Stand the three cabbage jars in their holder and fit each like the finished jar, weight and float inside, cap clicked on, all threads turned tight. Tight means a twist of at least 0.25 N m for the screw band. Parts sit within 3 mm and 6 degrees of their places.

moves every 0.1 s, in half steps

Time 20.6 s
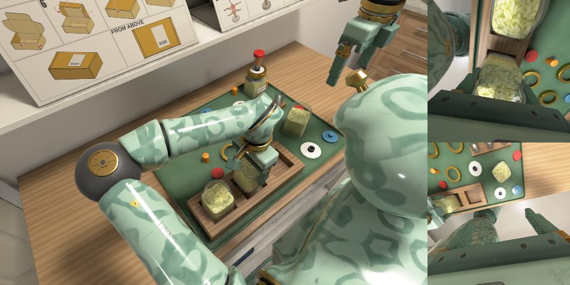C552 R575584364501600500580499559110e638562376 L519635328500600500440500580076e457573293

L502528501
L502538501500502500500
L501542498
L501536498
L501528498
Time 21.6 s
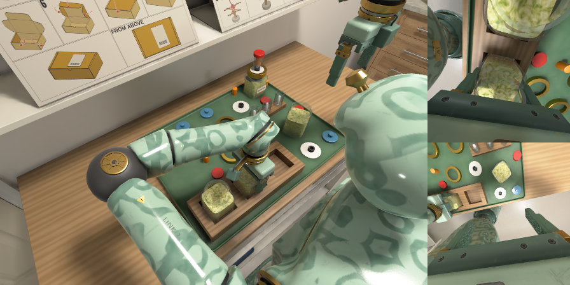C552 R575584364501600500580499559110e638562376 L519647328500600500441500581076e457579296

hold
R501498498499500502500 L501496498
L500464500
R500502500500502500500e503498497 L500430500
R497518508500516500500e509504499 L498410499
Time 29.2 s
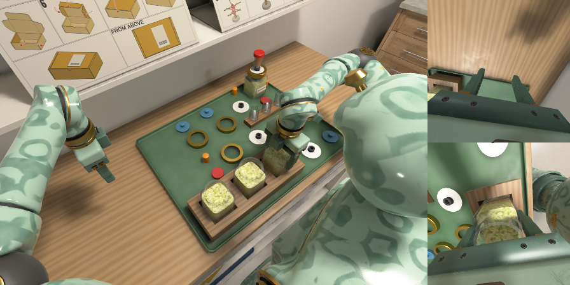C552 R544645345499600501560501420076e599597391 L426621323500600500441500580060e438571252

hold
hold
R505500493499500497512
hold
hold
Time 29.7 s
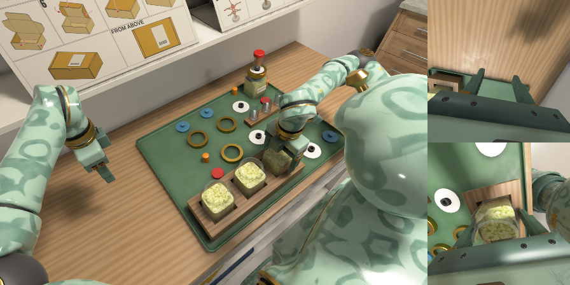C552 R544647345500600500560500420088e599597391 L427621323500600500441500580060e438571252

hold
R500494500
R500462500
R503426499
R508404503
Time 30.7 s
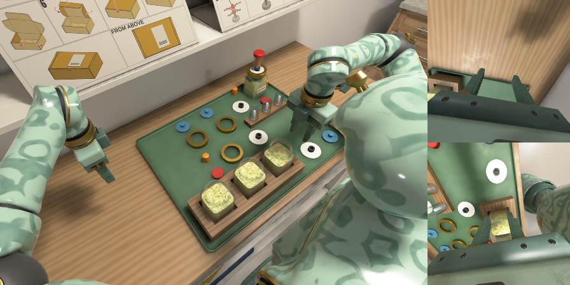C552 R559628354499600500559500420036e621587390 L427621323500600500441500580060e438571252

R585540555
R585548555
R584552552
R584556550
R585556548503500499500
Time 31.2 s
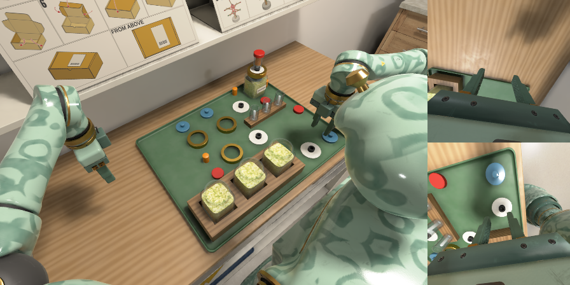C552 R579639367499600499560500420036e653595378 L427621323500600500441500580060e438571252

R583554548
R573546540
R557536530
R534522518
R514510507
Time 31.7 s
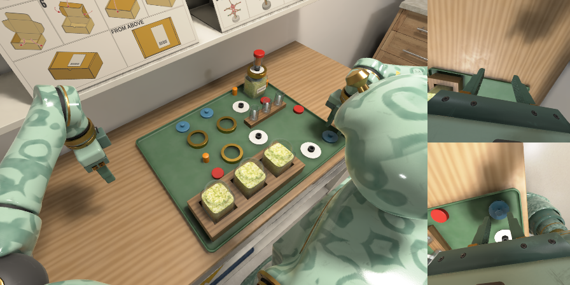C552 R598652378500600500560500420036e669598363 L427621323500600500441500580060e438571252

hold
hold
hold
R501518498
R501536498500500500490
R501536498
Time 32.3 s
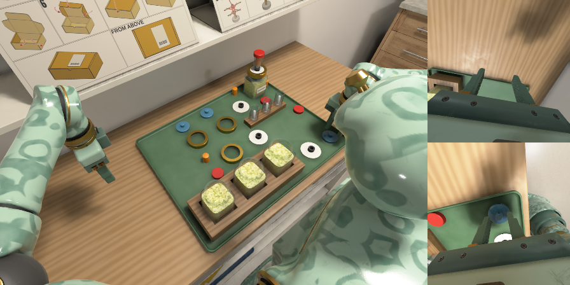C552 R599656378500600500560500420026e669598362 L427621323500600500441500580060e438571252

R501524498
R501512498
hold
hold
R500500500500500500474
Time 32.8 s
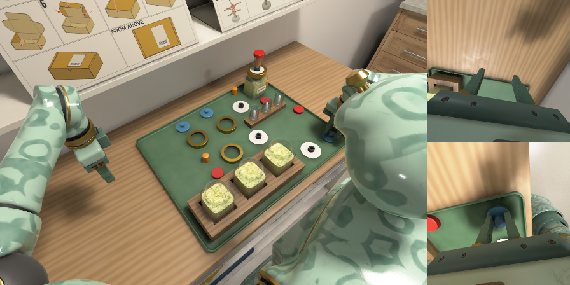C552 R599659378500600500560500420026e669599362 L427621323500600500441500580060e438571252

hold
hold
hold
R497494497
R481470489
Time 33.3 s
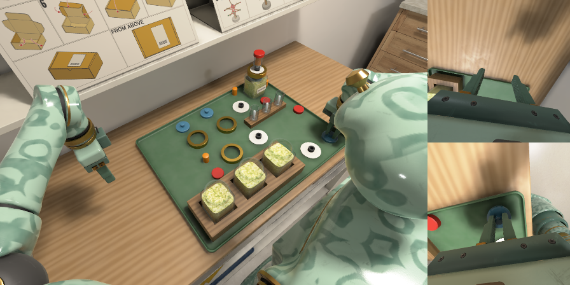C552 R598658377500600500560500420016e669599363 L427621323500600500441500580060e438571252

R463442479
R445426468
R433422462
R428426458e418474567
R426428456e406466563
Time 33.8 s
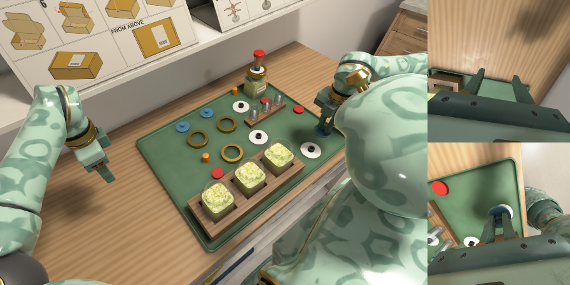C552 R581639369500600501560500420016e654595377 L427621323500600500441500580060e438571252

R425432453e400464556
R424434450e392464549
R420438449e389458540
R419444447e382462529
R417456442e375470520
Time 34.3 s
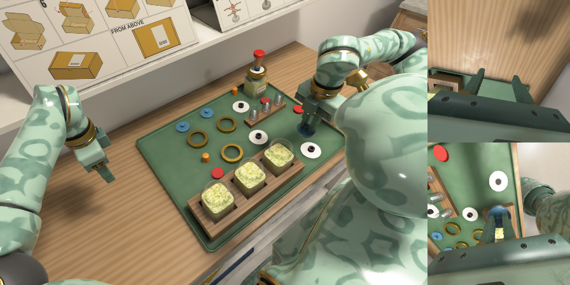C552 R560622355500600501559500420016e624584389 L427621323500600500441500580060e438571252

R417470440e375474507
R425490449
R437504461
R464508477
R486504491
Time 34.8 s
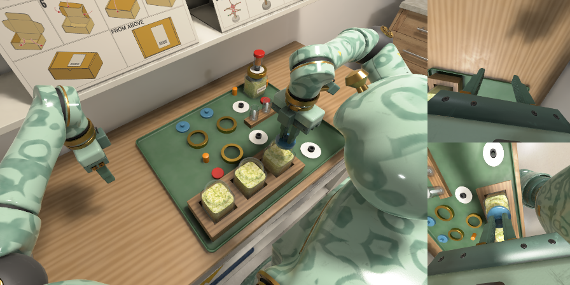C552 R544621345500600501559500420016e599581389 L426621323500600500441500580060e438571252

R496502499
hold
hold
hold
hold
R499512502
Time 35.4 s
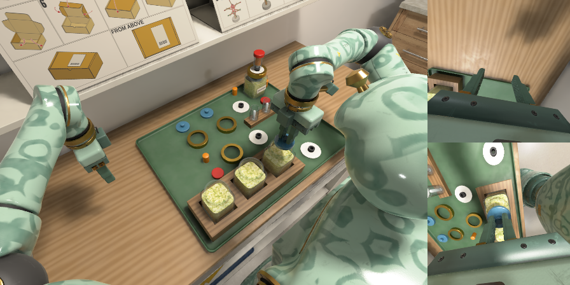C552 R544621345500600500559500420016e599581389 L427621323500600500441500580060e438571252

R496528505
R496542505
R497550501
R500546500
R503534499
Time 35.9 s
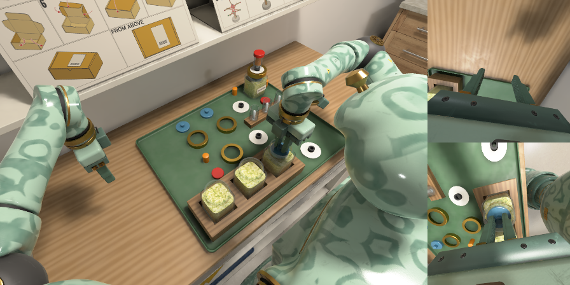C552 R543633346500600500560500420016e599588391 L427621323500600500441500580060e438571252

R503518499
hold
hold
hold
R500498500500500500510
hold
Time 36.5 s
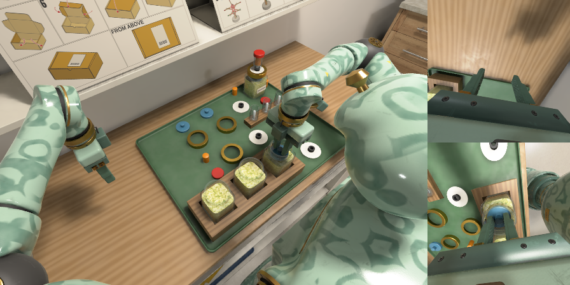C552 R543635346500600500560500420021e599589391 L427621323500600500441500580060e438571252

hold
hold
R500482500
R499450502500502500500
R486440521497508503500
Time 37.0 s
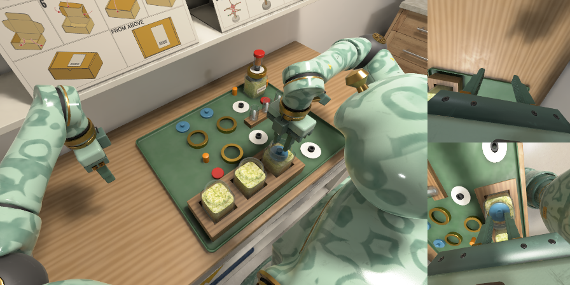C552 R543630346500600500559500419026e599586390 L427621323500600500441500580060e438571252

R465460553492520510500
R448484577490528516510
R443498580492530516500
R440506576492532516500
R437512571494532517500
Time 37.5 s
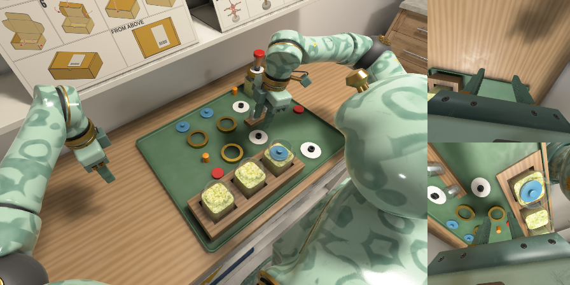C552 R528626366485599494535499406036e603588391 L427621322500600500441500580060e438571252

R435520571495532520500
R435528571497532520500
R435536573498532518500e485548501
R435542571498532518500
R439544568500530519500
